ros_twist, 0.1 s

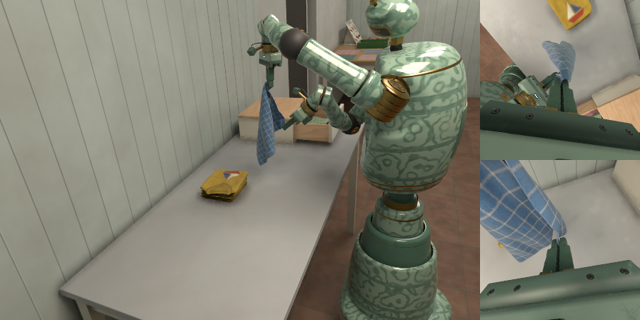R 464 -10 1017, 74 -2 -67, -4 -100 -1, 2. L 508 27 1205, 3 5 -100, 72 -70 -1, 2. Base. Camera -34 1318 1558, 44 -79 -43, -89 -44 -9

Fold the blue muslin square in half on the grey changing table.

right_twist: {linear: {x: -0.013, y: -0.028, z: 0.011}, angular: {x: 0.04, y: 0.12, z: 0.40}}
right_gripper: {position: 0.005}
left_twist: {linear: {x: -0.003, y: 0.022, z: -0.005}, angular: {x: -0.03, y: 0.08, z: -0.49}}
left_gripper: {position: 0.000}
cmd_vel: {linear: {x: 0.000, y: 0.000}, angular: {z: 0.00}}
